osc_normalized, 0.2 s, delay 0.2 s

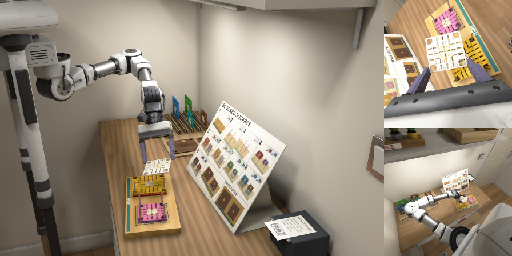R 467 -371 124, -17 -53 -83, -79 58 -20, 87. Base. Camera -34 -1385 702, 49 78 -38, 85 -53 0

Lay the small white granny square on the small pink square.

[-0.182, -0.228, -0.058, 0.042, 0.088, 0.126, -0.40, 0.000, 0.000, 0.000]
